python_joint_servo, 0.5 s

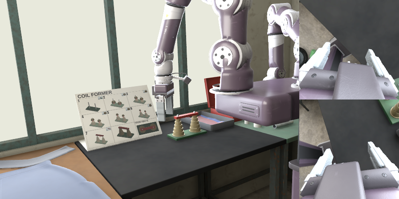R joints 26 51 6 127 -106 -42 -4, 335 -164 150, 7 68 -73, 99 -11 -2, 93. L joints 25 -2 47 113 1 21 19, 296 299 215, 1 0 -100, 71 -71 1, 94. Torso joints 786. Base. Camera -590 746 460, 90 -39 -18, -41 -91 -7
right.servo_j([0.446, 0.898, 0.098, 2.214, -1.850, -0.725, -0.069])
right.gripper.move(0.093)
left.servo_j([0.438, -0.036, 0.820, 1.981, 0.015, 0.373, 0.333])
left.gripper.move(0.094)
torso.move(0.786)
base.move(0.000, 0.000, 0.000)

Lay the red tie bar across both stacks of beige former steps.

right.servo_j([0.446, 0.897, 0.098, 2.216, -1.851, -0.725, -0.070])
left.servo_j([0.439, -0.038, 0.820, 1.982, 0.015, 0.373, 0.333])
base.move(0.001, 0.000, 0.000)
